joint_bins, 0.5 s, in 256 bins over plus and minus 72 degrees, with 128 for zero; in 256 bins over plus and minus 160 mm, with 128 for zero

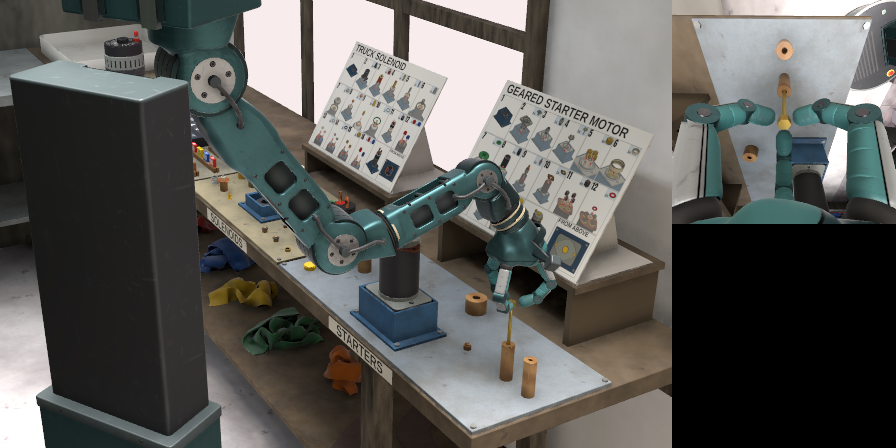R joints 35 28 82 -16 -73 -155, 481 -321 144, 0 0 -100, -49 87 0, 22, tips 0 -19 137, 17 10 137, -17 10 137. Torso joints 827. Base. Camera -958 -814 951, 79 46 -40, 50 -86 0

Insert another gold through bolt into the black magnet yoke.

128 128 128 128 128 128 9 128 135 128 122 124 128 134 125 128 128 128 128 128
